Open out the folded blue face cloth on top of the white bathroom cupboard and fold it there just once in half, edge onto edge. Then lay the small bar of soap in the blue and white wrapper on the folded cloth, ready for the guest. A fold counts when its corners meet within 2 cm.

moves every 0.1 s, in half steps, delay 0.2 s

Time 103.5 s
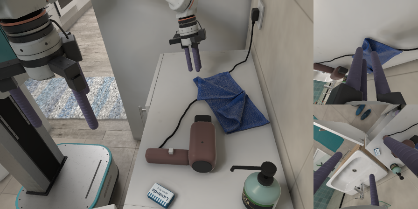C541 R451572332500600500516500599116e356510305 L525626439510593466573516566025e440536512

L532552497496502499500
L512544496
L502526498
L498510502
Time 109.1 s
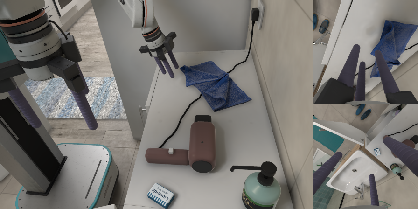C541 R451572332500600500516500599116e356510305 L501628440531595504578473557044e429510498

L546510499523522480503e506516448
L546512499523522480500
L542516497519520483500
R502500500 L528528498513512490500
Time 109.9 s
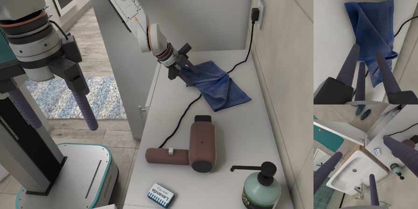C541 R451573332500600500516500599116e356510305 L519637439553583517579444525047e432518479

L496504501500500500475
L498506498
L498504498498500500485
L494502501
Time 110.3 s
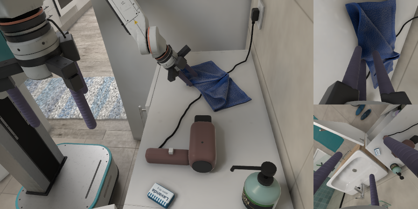C541 R451572332500600500516500599116e357510305 L518638439553583517579444524022e432519478

L492502503
L496502501
L502500500
R496498503
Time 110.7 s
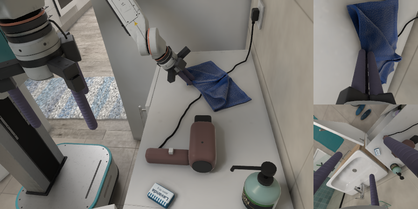C541 R451572332500600500516500599116e356510305 L518639439553583516579444525009e432519478

L500496502
L500490502
L502482502
L507464503e497488517
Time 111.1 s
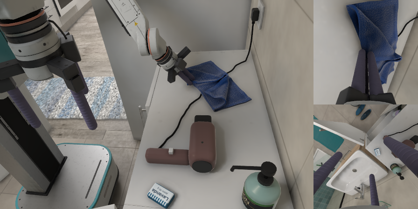C541 R450572332500600500516500599116e356510305 L518639439553583516579444525009e432519478

L511452506e496484523
L507464505e496488515
L500486502e501498504
hold
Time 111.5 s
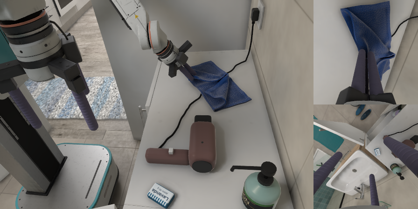C541 R451572332500600500516500599116e356510305 L520632440553583516579444525009e431516481

hold
hold
hold
L496496503
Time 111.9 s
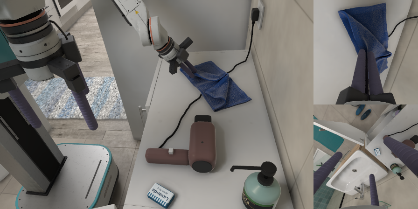C541 R451573332500600500516500599116e356510305 L520631440553583516579444525009e431516482

L494496503
hold
R500500500
hold
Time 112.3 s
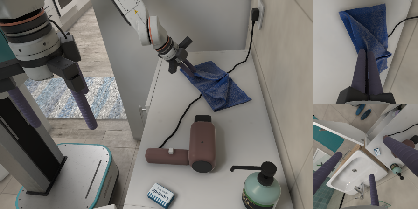C541 R451572332500600500516500599116e356510305 L520630440553583516579444525009e431515482

L498498502
hold
hold
hold
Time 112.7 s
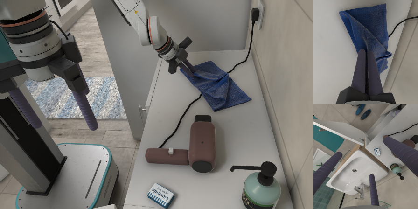C541 R451572332500600500516500599116e356510305 L520630440553583516579444525009e431515482

hold
hold
L509484519486494504500
L524472539475490508500
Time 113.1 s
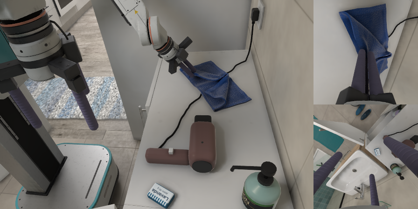C541 R451572332500600500516500599116e356510305 L520630440553583516579444525009e431515482

L532472549469488511500
L530480550470486513500
L530486548470486515500e515536593
L532494546470486515500e516548587
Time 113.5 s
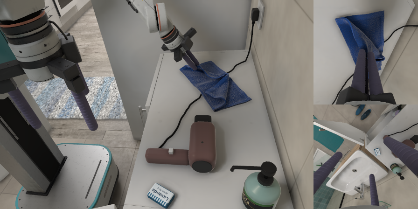C541 R451573332500600500516500599116e356510305 L524626446548587507580453538009e432515496

L534506545472486517500e515556570
L533516543475486518500e515560556
L531524542477486518500e515564544
L527530540477486518500
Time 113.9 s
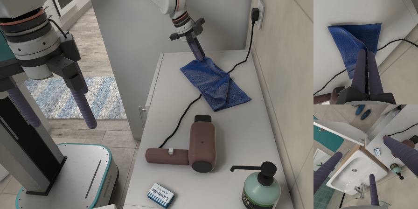C541 R451572332500600500516500599116e357510305 L532625457537592491579473555009e436525514

L520536537479484520500
L517540530482486517500
R498500498 L510528515491492509500
hold
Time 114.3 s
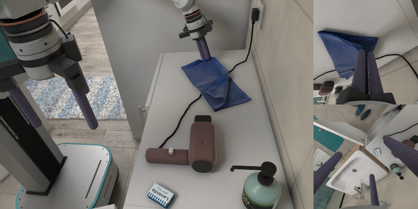C541 R451572333500600500516500599116e356510305 L538632466525595478574496567009e439540521

hold
hold
hold
hold
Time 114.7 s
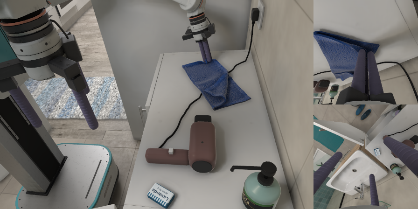C541 R451572332500600500516500599116e356510305 L540636468521595475572502569009e440544521

L500500498
L499500496
L499498496
hold
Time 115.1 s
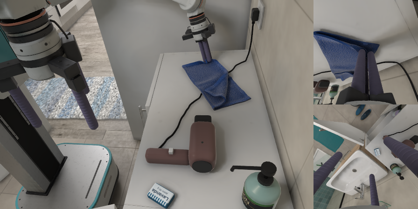C541 R451572332500600500516500599116e356510305 L540636468521595476572502569009e441544520

hold
hold
L492500499
L486500498
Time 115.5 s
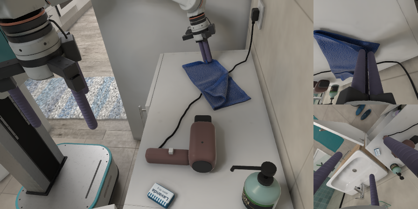C541 R451572332500600500516500599116e356510305 L540636467521595476572502569009e441544520

L483500497
L486502498500500500521
hold
L499496506
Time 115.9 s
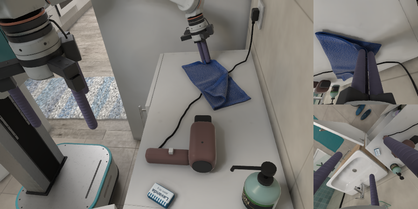C541 R451572332500600500516500599116e356510305 L538636467522595476572502569009e440543521

L504492522
L508488535
L507466533502506498500
L503444520505512493503
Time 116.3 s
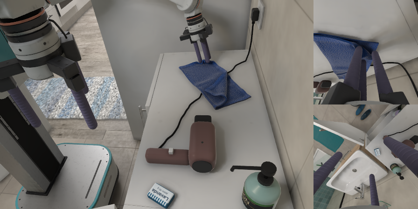C541 R451572332500600500516500599116e356510305 L538636469521595476572502569030e440543523

L495442493508518489500e489472510
L486452464512524486506
L482470440516526485500
L482480428516528485505
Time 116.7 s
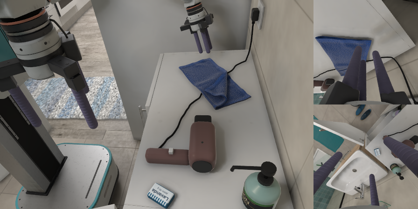C541 R451572333500600500516500599116e356510305 L539626473524594477578496563033e437538526

L480486426516528483500
L480488426516526483506e500478465
L482490424516526483500
L486496423516526483500
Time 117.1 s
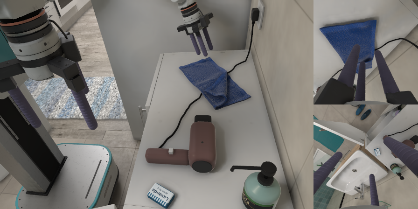C541 R451572332500600500516500599116e356510305 L535621459531593482588479544044e437531520

L491502422516526485500
L495508422518526485500
L499512421520526485500
L502514423520524487500e508514426
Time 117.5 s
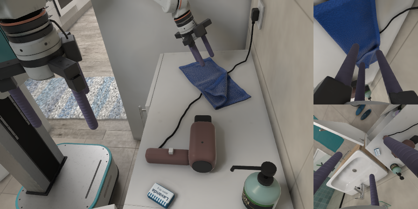C541 R451572332500600500516500599116e357510306 L532621442539591486591464522050e437527509

L502512423520524487500e506520426
L501512429518522485500e503518429
L501508457511514490500e501512455
L500504486e500504486
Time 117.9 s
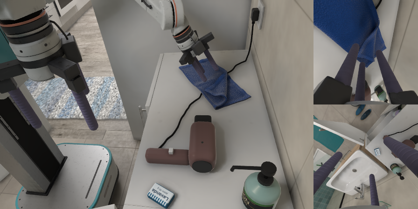C541 R451572332500600500516500599116e356510305 L533624424546588492589454498050e439529493

Le500500500
hold
hold
hold
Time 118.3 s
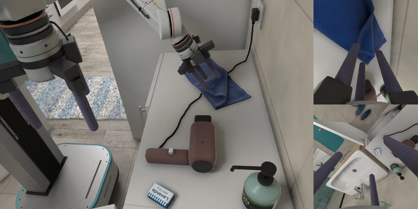C541 R451573332500600500516500599116e356510305 L533626418549587494586450490050e439530487

L497496505
L497496507
L495494507
hold
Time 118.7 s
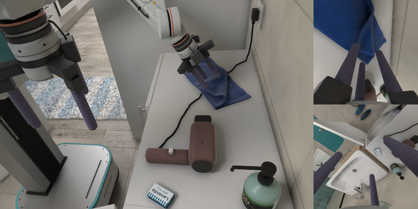C541 R451572332500600500516500599116e356510305 L533625418550587494586450490050e439530487

hold
hold
hold
hold
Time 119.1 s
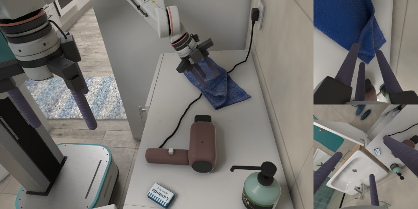C541 R451572332500600500516500599116e356510305 L532625419549587493586450490050e439529488

L512516502505490491500
L527536504508484485500
L520542499506490489500
L508534501
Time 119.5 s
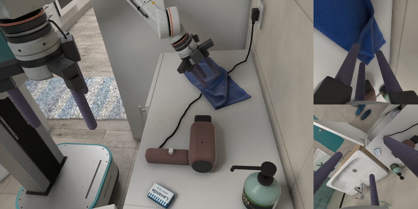C541 R450572332500600500516500599116e356510305 L534626419552585496585448492050e438530485

L502520502500498498500
L498508502500500498487e504510501
L494500501
L492502501500500500475
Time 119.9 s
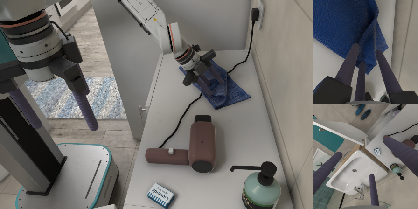C541 R451573332500600500516500599116e356510306 L537634419556583501583444495050e439534479

L494504501
L496506501500500500484
L494504501
L490500504
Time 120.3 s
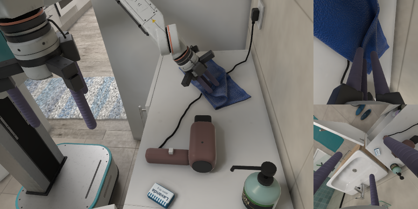C541 R451572332500600500516500599116e356510305 L536634419556583501583444494023e439535479

L494498503
hold
L502500500
L502498500
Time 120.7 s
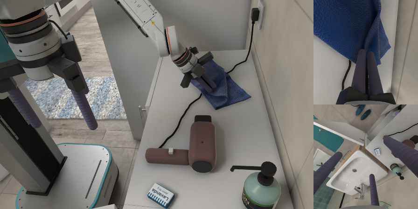C541 R451572332500600500516500599116e356510305 L535635419557582501582444494009e439534479

L502490502
L502480502
L506470501
L511466502
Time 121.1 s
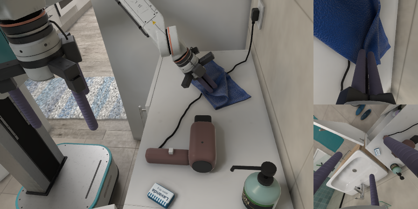C541 R451572332500600500516500599116e356510305 L536635419556583501583444494009e439534479

L506478501
L502494500
L500500500
hold
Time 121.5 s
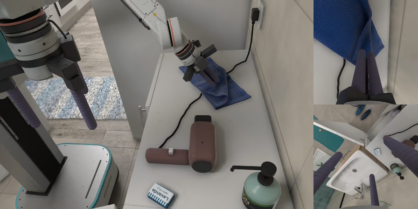C541 R450572332500600500516500599116e356510305 L537629419556583501582444494009e439533480

hold
hold
L500498502
L502502500
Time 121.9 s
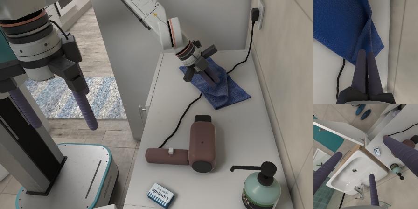C541 R451572332500600500516500599116e356510305 L538629419556583501583444494009e439533480

hold
hold
hold
hold
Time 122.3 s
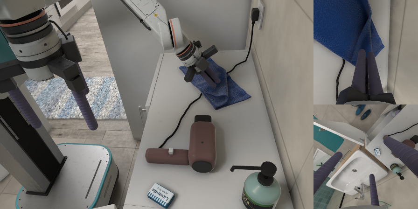C541 R451572332500600500516500599116e356510305 L538630419556583501583444494009e439533479

hold
L499498496500494500520
L499500492498488500540
L498504488500488500540
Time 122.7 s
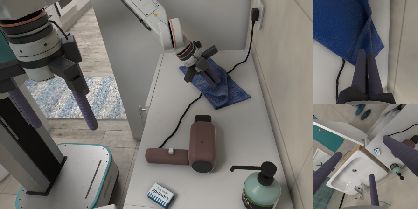C541 R451572332500600500516500599116e356510305 L538630419556583501583444494009e439533479

L499508492500488500534
L497516496
L496520503
L498516502
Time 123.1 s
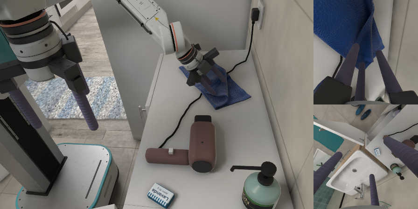C541 R451573332500600500516500599116e356510305 L538631416556583506583444502050e438536474

L502510500500500500486
L500504500
L494502501500500500473
L492502501
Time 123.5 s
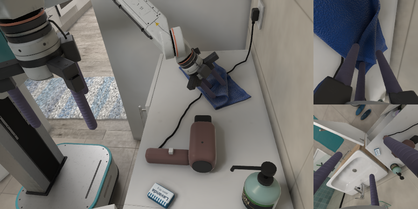C541 R451572332500600500516500599116e356510305 L538635416556583506583444503050e439538473

L492502501500500500484
L494504501
L494504501
L496504503
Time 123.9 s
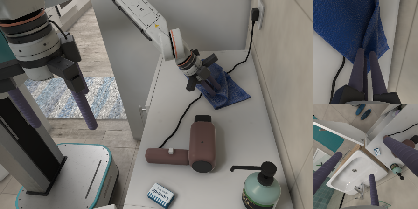C541 R451572332500600500516500599116e356510305 L537636416555583506583444503008e439538473

L500502502
L502498502
L500494502e503508506
L500490502
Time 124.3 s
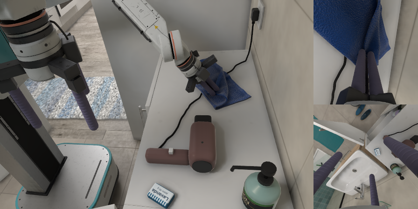C541 R451573332500600500516500599116e356510306 L537637416555583507583444503009e439538472

L502484502
L509472503
L511464502
L508474501
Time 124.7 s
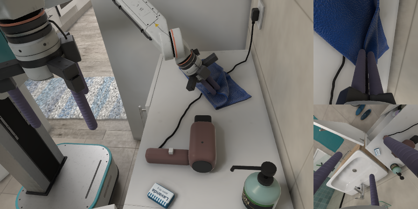C541 R451572332500600500516500599116e356510306 L538635416555583506583444503009e439539473

hold
hold
hold
hold
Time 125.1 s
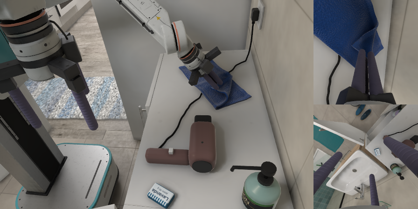C541 R451572332500600500516500599116e356510306 L540630416555583506583444503009e439537474

hold
hold
L498500502
hold
